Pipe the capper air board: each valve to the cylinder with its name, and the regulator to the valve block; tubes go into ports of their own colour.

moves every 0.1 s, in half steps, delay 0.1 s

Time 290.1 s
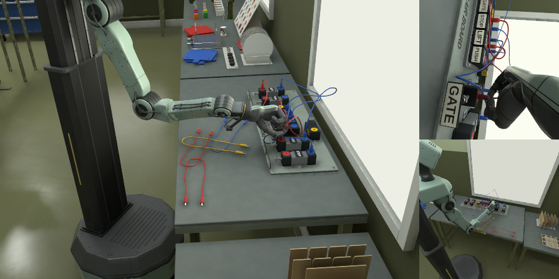C531 R566706603566552445571484569000t520547627i525563629m508553576r487550569e431690643

R498518501492500511500
R498516501493500508500
hold
hold
hold
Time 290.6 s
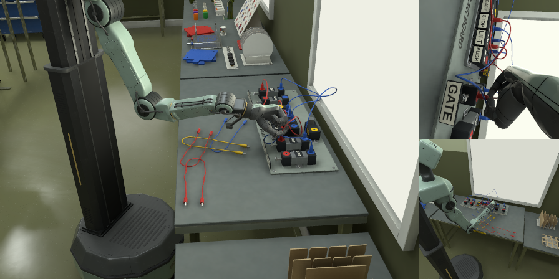C531 R566706603563553443571490569000t520547627i525563630m508554576r487551567e432690643

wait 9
R496508500
R496498500r500501500
R497498499t505517490i504484489m500500502r500500503
Rt503501498i500500497m500499505r500497507
Rt502489502i498512500m500497510r500498508
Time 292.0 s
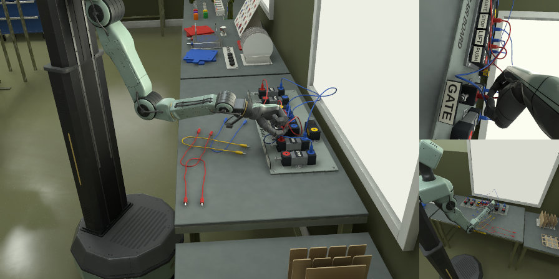C531 R566706603563553443571490570000t520548627i525563630m508554577r487551569e431690643

Rt502488503i498514501m500499510r500499507
Rt501488502i498513501m500500507r500500506
Rt500496500i499505501m500501504
R501500502t500500499i500500501
R497498504i500499500
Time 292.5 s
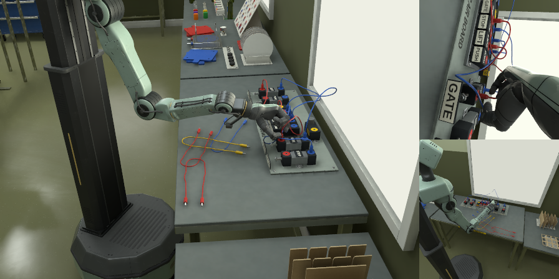C531 R566706603563553443571491570012t522534629i523579630m508552588r487549579e431690643

R482482509m500500501
R464466509504502503500
R444456483518512509500
R432452450533524517500
R433458431543536523500
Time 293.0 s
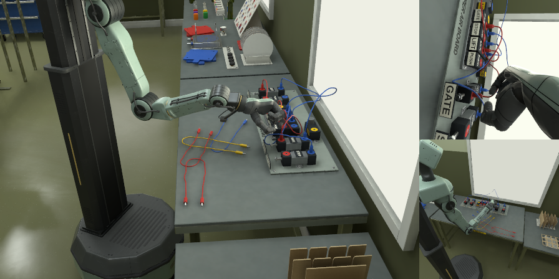C531 R558699603559558444574489567010t522536629i523578630m508552589r487549579e428691644

R440466427548544523500
R446472433547548521500
R447478440542550521500
R449484443541554519500
R450490447538558517500
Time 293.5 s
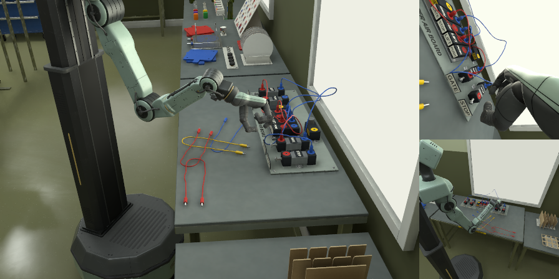C531 R540692586526587458595485527010t522536629i523578630m508552590r487549579e434688635

R452496450534560514500
R452498455533560512500
R451502457530562510500
R451506462526564507500
R452508464523564506500
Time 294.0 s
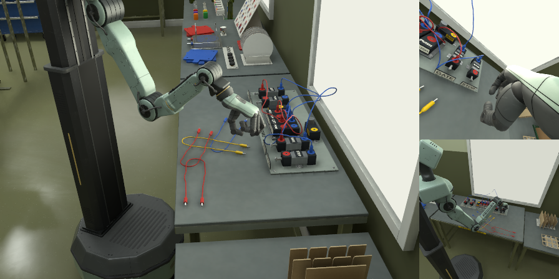C531 R525691574499599484595496468010t522536629i523578630m508552590r487549579e438684629

R453510466519564506500
R454512467516566505500
R455512469514568502500
R455512469511568499500
R455514469508568498500
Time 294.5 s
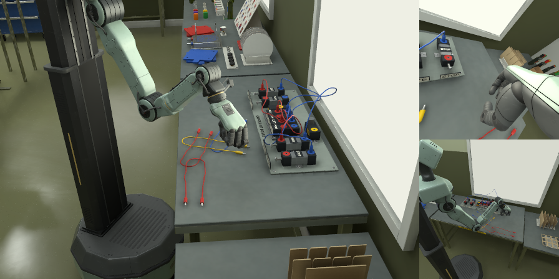C531 R512694566493600507558510419010t522536629i523578630m508552590r487549579e438683626

R455516469506568499500
R454518472502568499500
R456516471499568498500
R456516471495568496500
R454518472493568495500
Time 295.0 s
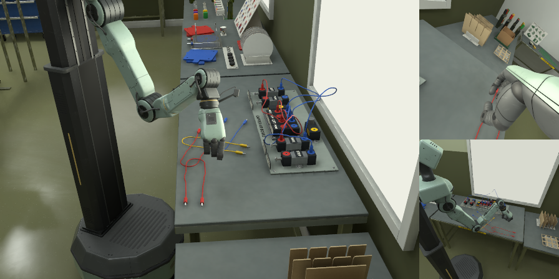C531 R499699557505599513491513401010t522536629i523578630m508552590r487549579e437684626

R454520472491566496500
R453522470489566497500
R454524467487566496500
R451524466484566495500
R449526466481564494500
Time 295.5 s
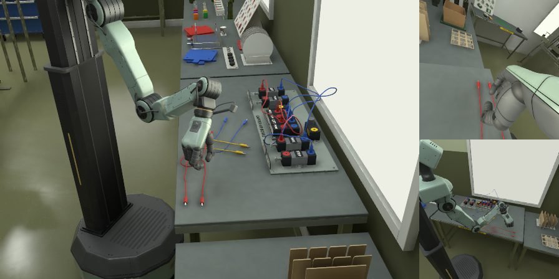C531 R488704549514599498439507421010t522536629i523578630m508552590r487549579e436684626

R445532463478564496500
R444538461478560496500
R452542468482544496500
R464542478487528497500
R478532489494514501500
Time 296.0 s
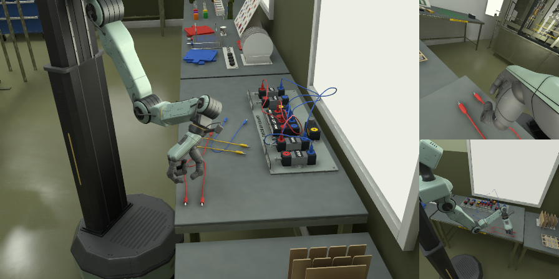C531 R473713538512595473407501464010t522536629i523578630m508552590r487549579e433685625

R488522495
hold
hold
hold
R508520480500504500500t500499500
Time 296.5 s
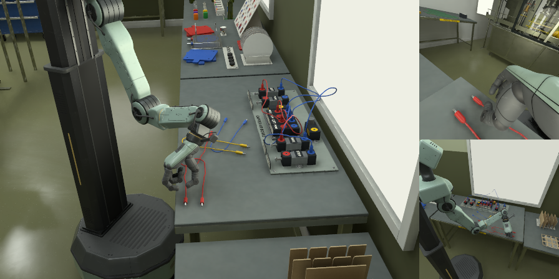C531 R470718536509595469404500470010t522536629i523578630m508552590r487549579e432685625

R514538466500508500500
R511528474
hold
hold
hold
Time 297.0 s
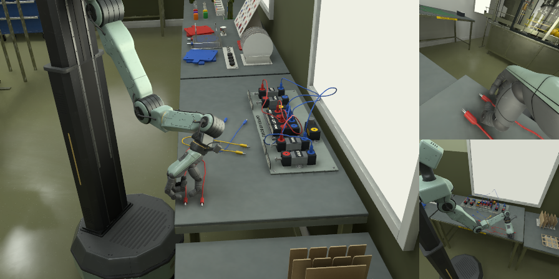C531 R472724531508595469403500474011t522535629i523578630m508552590r487549579e435683621

R501516497
R503530492t500502500i500498500
R502522495t500505500i500495500
hold
Ri501495500
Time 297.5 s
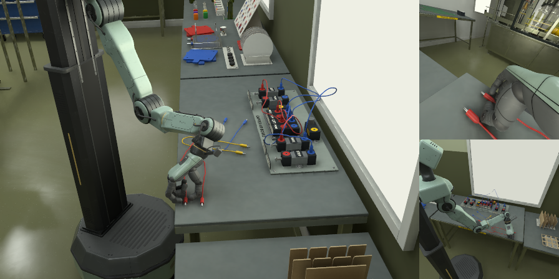C531 R472727531508595469404500474008t522537628i524576630m508552590r487549579e435682621

Ri501495500
Ri501495500
Rt499501500i500495500
Rt500498501i500499500
Rt500501500i500499499m500500499r500500499
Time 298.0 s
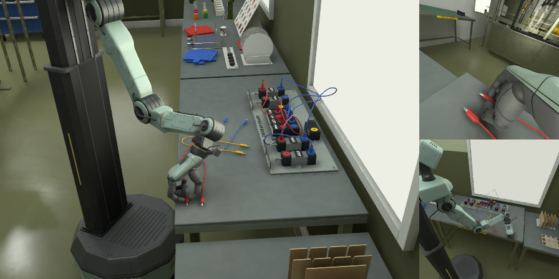C531 R472727531509595469404500474001t522540628i525569631m508552590r487549579e435682621

Rt501503499i501497498m500500496r500500496
R498502501t501505498i501496497
R498494501m500500496r500500496
R497486504t500505498i501495498m500500496r500500497
R497476511t500503500i500497500m500500496r500500497
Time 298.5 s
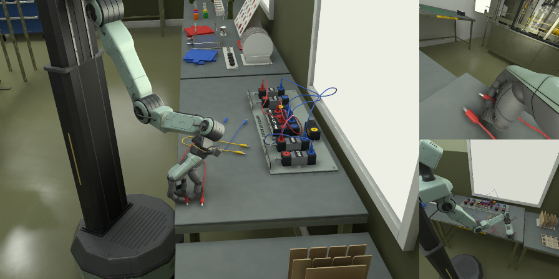C531 R472727531508595469404500474000t523541627i525567629m508552585r487549575e435682621

R496472518t500501500i500499500m500500496r500501497
R496472522m500500497
R494476523t500502499i500498499m500501498
R497486515
hold
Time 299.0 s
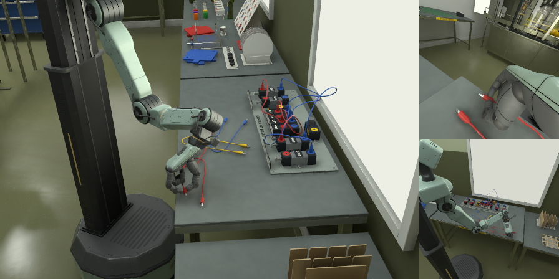C531 R471720536508595469404500474001t522541628i525568630m508553580r487550571e433684624

R500500500m500500501
Rt501503499
R503496501t501504499i501496499
R517480507499500498500t501506498i501494498
R535462516498494496500t501507497i501493496m500500498r500501498
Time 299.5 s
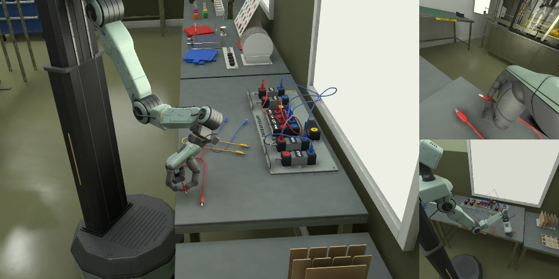C531 R471719536508595469404500474000t522541628i525567631m508553580r487550571e433684624

R549446522505474497500m500500497
R557436525515452499500t501508497i501493496r500501497
R556438521521440501500i501493497m500501498
R550446519521436503500t502509496i502492496
R548454518518436504500t502510496i502490495r500501499
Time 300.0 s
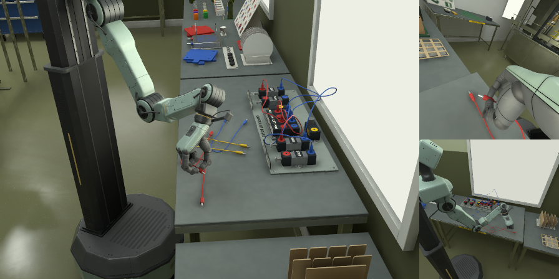C531 R487702544519598488424507435000t522542628i525566631m508554577r487551568e438682623

R547458517515434503500t502512495i502488494m500500499
R545464518513432504500t502510496i501490495
R545468518509434504500t502512495i502489494
R547474517507434505500t503514493i503488492
R547478517505432504500t503515492i503486491
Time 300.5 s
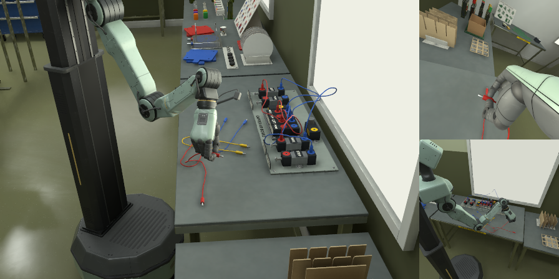C531 R499693549515599508470512405000t522542628i525566631m508554576r487552567e440680621

R547482517502432504500t503516492i502485491
R548484518499432503500
R548488520497434504500
R550494519495434503500
R550496519491432500500
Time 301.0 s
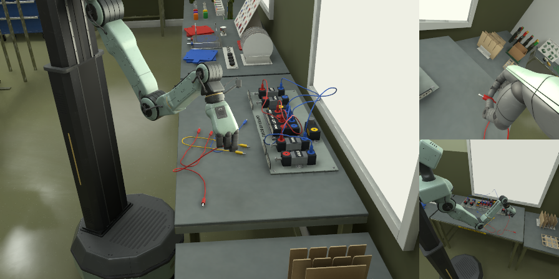C531 R513689555500599513540512409000t521543628i525566631m508554576r487552567e443678619

R551498521488434499500
R551500521486436498500
R552500523483434497500
R552500523480436497500
R553500525478438496500
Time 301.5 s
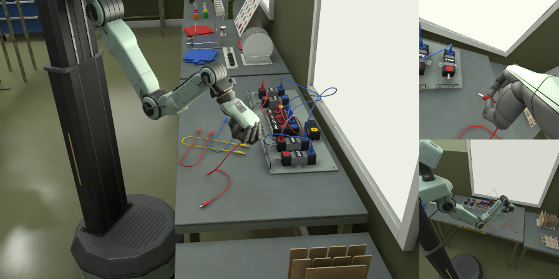C531 R526688560497600498583502444000t521543628i525566631m508554576r487552567e444677619

R553500525476438492500
R554498526473438491500
R557500527470440490500
R559498528467442488500
R563498531466444486500
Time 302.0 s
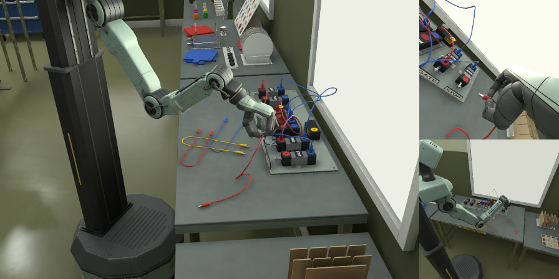C531 R542687566511596473599489501000t521543628i525566631m508554576r487552567e446677620

R564498533463446485500
R570500536461448484500
R573510537460450482500
R563538531461456482500
R549564525462462483500
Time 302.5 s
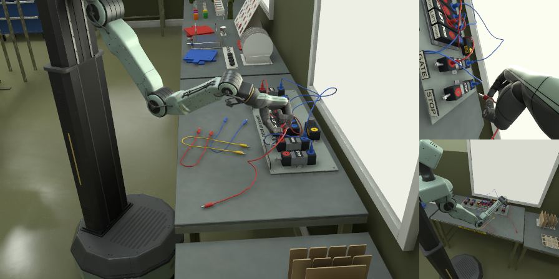C531 R564689575545575453581487557000t522543628i525566631m508554576r487552567e448677624

R528572515471472488500
R510568506484484495500
R501552502495492498500
R498532501t504513493i502488493
R498516501501500502500t504511495i502490495
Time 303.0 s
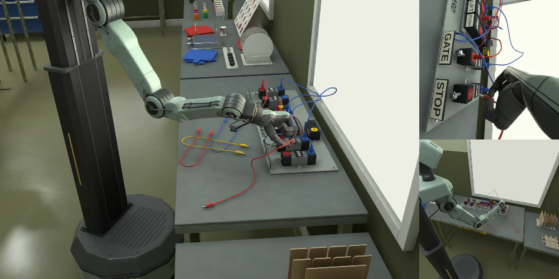C531 R568703577557565450571492570000t522543628i525566631m508554576r487552567e445680627

Rt503507497i501494497m500500499
R500500500
hold
hold
hold
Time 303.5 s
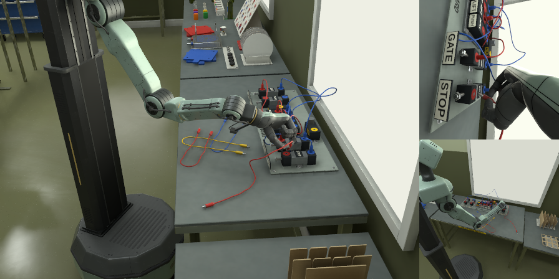C531 R568704577556566450571492570000t523542628i525567631m508554575r487552567e445680627

R498508501491500491500
R496516502483500484500t501506497m500500501
R496520505487502488500
R497514504t500506498
R499510503499500498500
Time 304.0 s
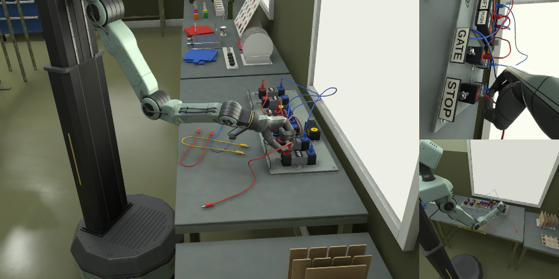C531 R568707577560557444571493570000t523542628i525566631m508554576r487552567e441683630

R499504503
R496502506
R494502510t501507497i501493496
R494504510t502508497i502492496
R496504509t502509496i502491495
